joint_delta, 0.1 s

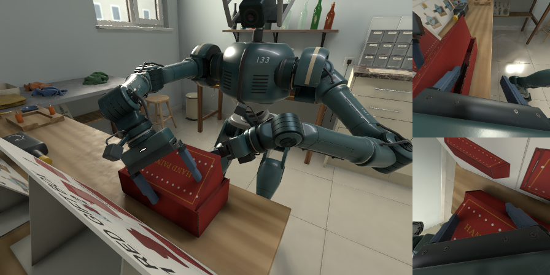R joints 87 6 -85 46 -64 74 4, 586 51 856, -8 56 -82, 50 -69 -53, 106. L joints 46 48 -48 115 -84 56 -49, 427 51 859, 11 -84 -53, -97 2 -22, 90. Torso joints 258. Base. Camera 840 294 1155, -75 -48 -45, -54 84 1

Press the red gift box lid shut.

R504492483507482506489499 L450519500531436425438501 B500500500
